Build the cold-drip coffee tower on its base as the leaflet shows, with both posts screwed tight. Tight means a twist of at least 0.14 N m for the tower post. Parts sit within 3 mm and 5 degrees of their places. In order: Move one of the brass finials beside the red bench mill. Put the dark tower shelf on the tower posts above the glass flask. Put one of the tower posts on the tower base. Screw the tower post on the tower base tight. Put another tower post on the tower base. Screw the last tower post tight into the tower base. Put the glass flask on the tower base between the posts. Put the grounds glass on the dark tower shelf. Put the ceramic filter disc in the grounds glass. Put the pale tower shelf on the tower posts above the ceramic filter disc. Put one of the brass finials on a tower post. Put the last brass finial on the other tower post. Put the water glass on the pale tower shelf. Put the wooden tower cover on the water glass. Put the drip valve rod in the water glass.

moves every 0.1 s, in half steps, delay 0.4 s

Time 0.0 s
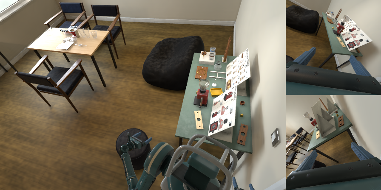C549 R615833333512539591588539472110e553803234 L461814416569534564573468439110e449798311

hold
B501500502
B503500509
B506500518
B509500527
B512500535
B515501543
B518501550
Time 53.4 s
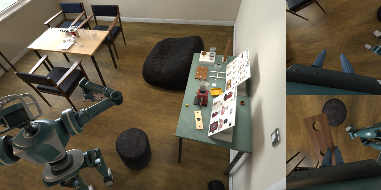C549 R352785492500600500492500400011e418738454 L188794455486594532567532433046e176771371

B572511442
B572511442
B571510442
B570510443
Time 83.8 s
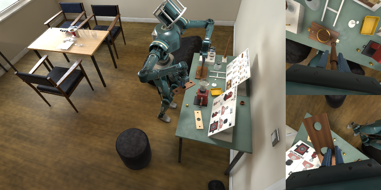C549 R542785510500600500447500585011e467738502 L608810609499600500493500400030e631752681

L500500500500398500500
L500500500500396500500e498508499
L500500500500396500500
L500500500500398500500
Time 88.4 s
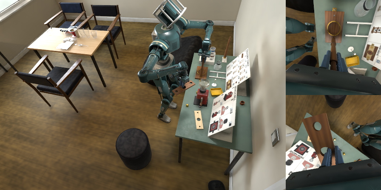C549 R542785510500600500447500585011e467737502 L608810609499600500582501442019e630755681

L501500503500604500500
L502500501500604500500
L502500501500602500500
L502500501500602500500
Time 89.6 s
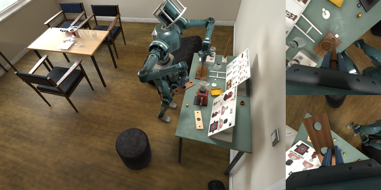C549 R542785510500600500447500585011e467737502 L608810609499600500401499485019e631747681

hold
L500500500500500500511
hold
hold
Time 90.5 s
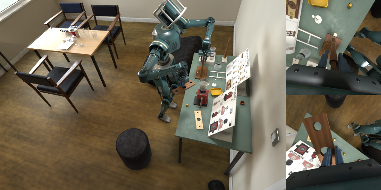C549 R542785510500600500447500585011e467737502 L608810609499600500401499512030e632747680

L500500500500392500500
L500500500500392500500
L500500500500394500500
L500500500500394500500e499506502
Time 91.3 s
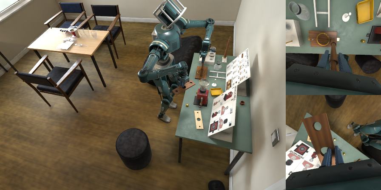C549 R542785510500600500447500585011e467737502 L608810609499600500459499409030e631751681

L500500500500392500500e499508502
L500500500500392500500
L500500500500394500500
L498500499500394500500
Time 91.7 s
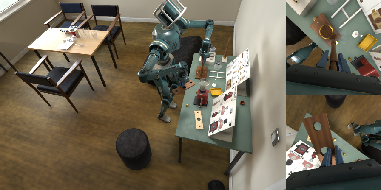C549 R542785510500600500447500585011e467737502 L608811609499600500548500412030e630754681

L500500500500392500500
L500500500499392502500e497510503
L500500500500392500500
L499502502500394500500
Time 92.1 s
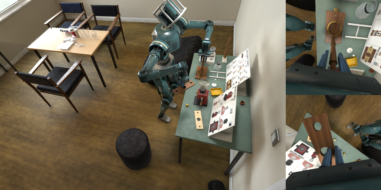C549 R542785510500600500447500585011e467738502 L608810609500600500594500466030e630756681

L499500502500394500500
L500500500500392500500e497510501
L500500500500392500500
L500500500500392500500
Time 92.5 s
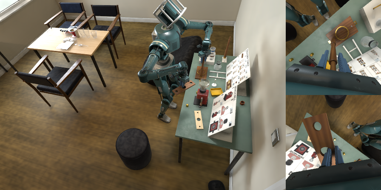C549 R542785510500600500447500585011e467737502 L608811609499600500584500555030e629760682

L500500500500394500500
L500500500500394500500
L500500500498392499500e494514499
L500500500500392500500
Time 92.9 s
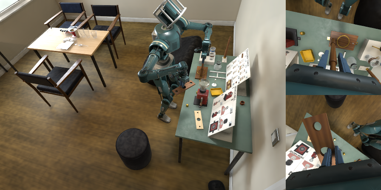C549 R542785510500600500447500585011e467738502 L608810610499600500527500596030e628762682

L500500500500418500500
L500500500500462500500
L500500500
hold
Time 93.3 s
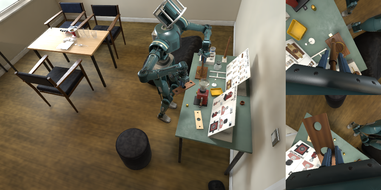C549 R542785510500600500447500585011e467738502 L608810610499600500447500585030e627766682

L500500500500500500469
L500500500
hold
hold
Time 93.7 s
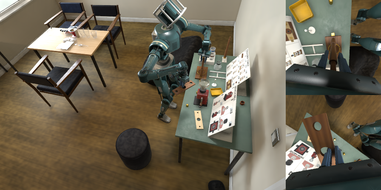C549 R542785510500600500447500585011e467738502 L608810610499600500420499560030e626768682

hold
hold
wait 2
L499500502500524500500
L500500500500564500500
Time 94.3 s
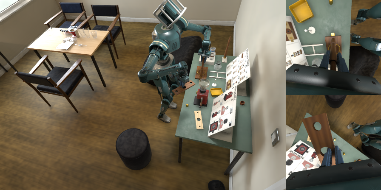C549 R542785510500600500447500585011e467738502 L608810609499600500420499559020e626768682

L500500500500592500500
L499500502500600500500e508478501
L499500502500600500500
L499500502500600500500
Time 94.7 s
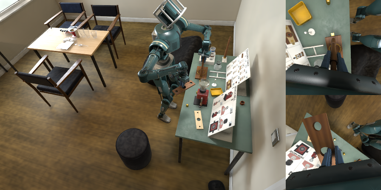C549 R542785510500600500447500585011e467738502 L608810609499600500429500570019e626767682

L499500502500600500500
L499500502500600500500
L499500502500600500500
L499500502500600500500e506480501
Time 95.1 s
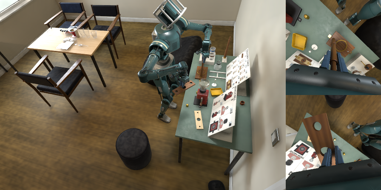C549 R542785510500600500447500585011e467738502 L608810609499600500497500600019e627763682

L499500502500602500500
L499500502500600500500
L499500502500600500500
L499500502500602500500
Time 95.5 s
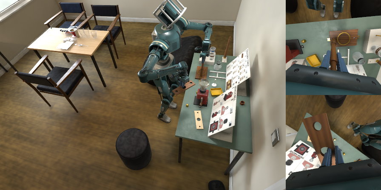C549 R542785510500600500447500585011e467738502 L608811609499600500567501574019e628761682

L500500500500602500500
L500500500500602500500
L500500500500578500500
L500500500500538500500e503490499
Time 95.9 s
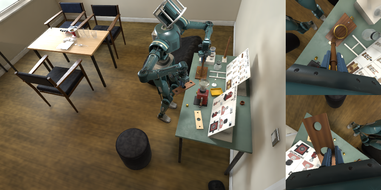C549 R542785510500600500447500585011e467738502 L608811610499600500600501507019e629757682

hold
hold
L500500500500500500511
hold
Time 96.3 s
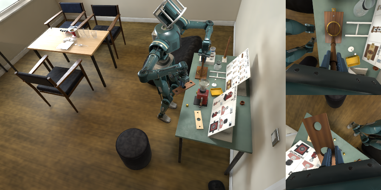C549 R542785510500600500447500585011e467738502 L608811610499600500585501447019e630755682

hold
hold
hold
hold
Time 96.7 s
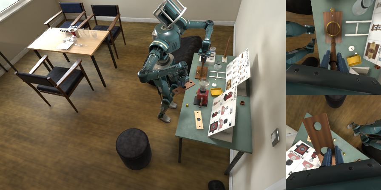C549 R542785510500600500447500585011e467738502 L608811610499600500584501446030e630754681

L500478500
L500454500
L500438500
L500436500
L503444503500498500500
L509458510502494501500
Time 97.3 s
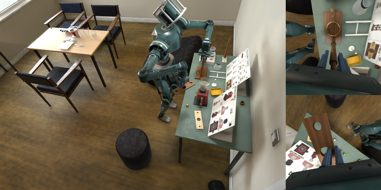C549 R542785510500600500447500585011e467738502 L608807609499600500584501445030e631752681

L525474528502484501500
L541488545500474500515
L550492555500468500500
L553494558500466500500
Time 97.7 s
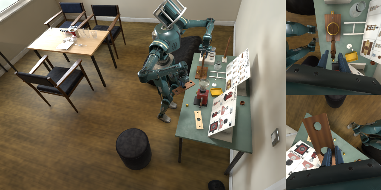C549 R542785510500600500447500585011e467738502 L608796610499600500584500446030e631748681

L555494559500466500500e479488572
L555492559500464500500e477484566
L555492557500464500500
L555492557500466500500
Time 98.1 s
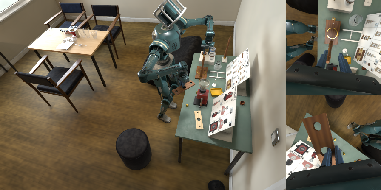C549 R542785510500600500447500585011e467738502 L616791619499600500592501462039e630745692

L556490556501466498500
L559490555503464499500
L562488552502464501500
L564488548500464500500
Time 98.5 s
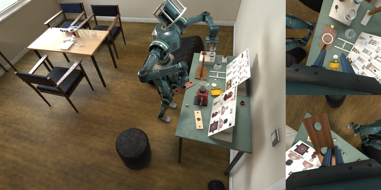C549 R542785510500600500447500585011e467738502 L630790633499600499600501491045e623743709

L566490544501466498500
L567494541501466498500
L570498540501464498500
L569502542500464500500
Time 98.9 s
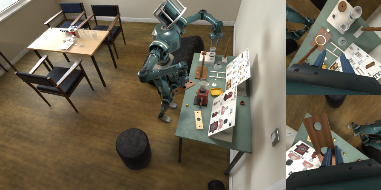C549 R542785510500600500447500585011e467738502 L643787645499600500598501519045e619741716

L566506544500466500500
L565508546501466498500e499494502
L564508548501464498500
L564508548501464498500
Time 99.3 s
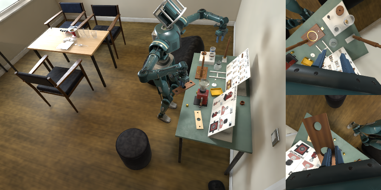C549 R542785510500600500447500585011e467738502 L658786654499600500589501545045e618741717

L561510549501466498500
L561512551500466500500
L561512551500466500500
L557512549501466498500
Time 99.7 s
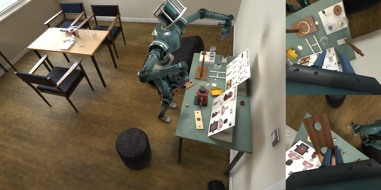C549 R542785510500600500447500585011e467738502 L673788665499600499574501567045e619741716

L548510541501472498500
L535510531501480498500
L519506517501488498500
hold
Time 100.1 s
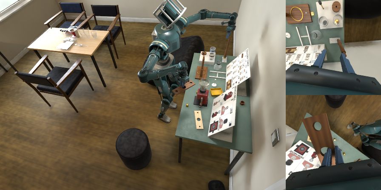C549 R542785510500600500447500585011e467738502 L685790675499600499557501582045e621741713

hold
hold
hold
hold
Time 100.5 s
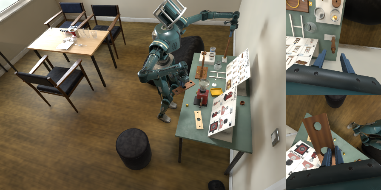C549 R542785510500600500447500585011e467738502 L693792682499600499542501591045e623742709

hold
L501520498
L501542498
L501556498
L500558500
L500558500e499512497
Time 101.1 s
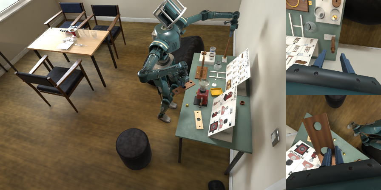C549 R542785510500600500447500585011e467738502 L693792682500600499542501591045e623743709

L500554500
L501542498
L500532500
L500516500
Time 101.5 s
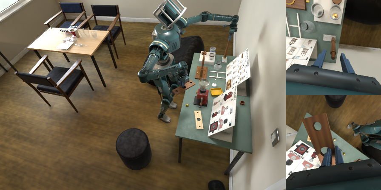C549 R542785510500600500447500585011e467738502 L693803681500600500542501591045e623746709

hold
hold
L500500500498500499460
L500500500500500500460
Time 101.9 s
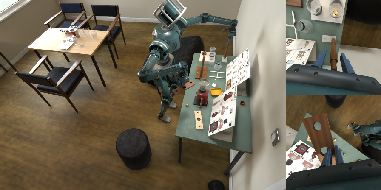C549 R542785510500600500447500585011e467738502 L693813681500600499542501591045e623748708

L499500502500500500460
L500498500500500500463
hold
L502500501
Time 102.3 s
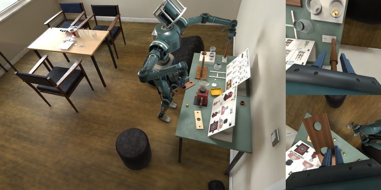C549 R542785510500600500447500585011e467738502 L693814681500600499542501591041e623749708

hold
L500500500
hold
hold
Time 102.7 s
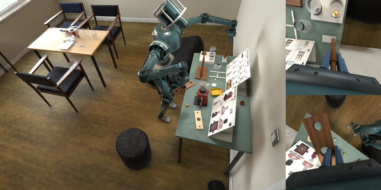C549 R542785510500600500447500585011e467738502 L693814681500600499542501591019e623749708

hold
hold
L500478500
L500458500
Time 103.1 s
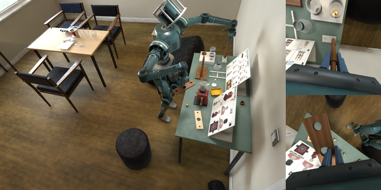C549 R542785510500600500447500585011e467738502 L693814681500600499542501591019e623749708

L500452500
L500458500
L500476500
hold
hold
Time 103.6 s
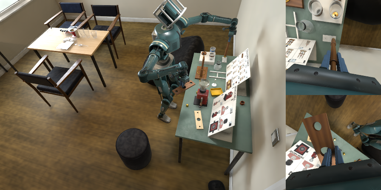C549 R542785510500600500447500585011e467738502 L693808681500600499542501591019e623747708

L483488484500490500500
L466476468500480500500
L457464459500472500500
L451458452499466502500
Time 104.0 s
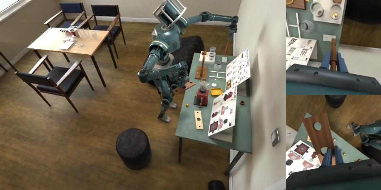C549 R542785510500600500447500585011e467738502 L693804681500600499542501591019e623745709

L448456449499464502500
L448454449500464500500e496484509
L450452449500464500500e498482505
L448454449499464502500
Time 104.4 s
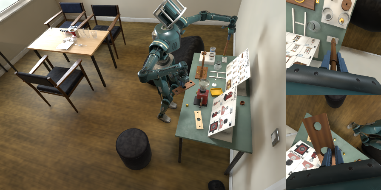C549 R542785510500600500447500585011e467738502 L684797673500600499522501597019e621744713

L446458450497464501500
L442462453498464499500
L438472457500466500500
L438484462500468500500
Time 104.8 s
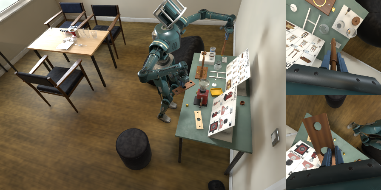C549 R542785510500600500447500585011e467738502 L672786661499600500495500600019e620741714

L437498470499470502500
L434508475499470502500
L432520481500468500500
L430532484500466500500
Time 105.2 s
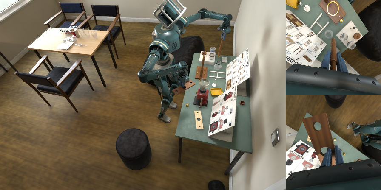C549 R542785510500600500447500585011e467738502 L661780653500600500472500596019e620740714

L431542489499466502500
L432548492499466502500
L433550492500464500500
L435552493500464500500e492506512
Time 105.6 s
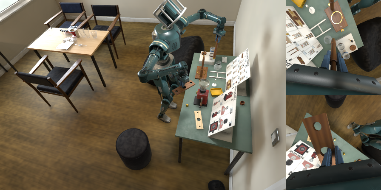C549 R542785510500600500447500585011e467738502 L646784647500600500450500587019e619741716

L439550495499466502500
L446548498499468502500
L461542498500476500500
L477532498500486500500
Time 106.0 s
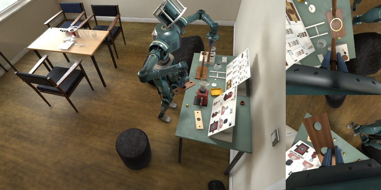C549 R542785510500600500447500585011e467738502 L629796645500600500426500568019e616744720

L487516499
hold
hold
hold
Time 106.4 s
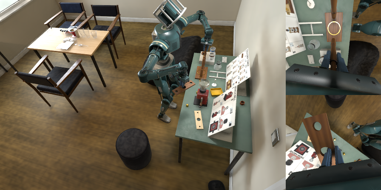C549 R542785510500600500447500585011e467738502 L620805645500600499416500554019e616746720

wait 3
L500504500
L499510502
L499512502
L502510501
L500506500
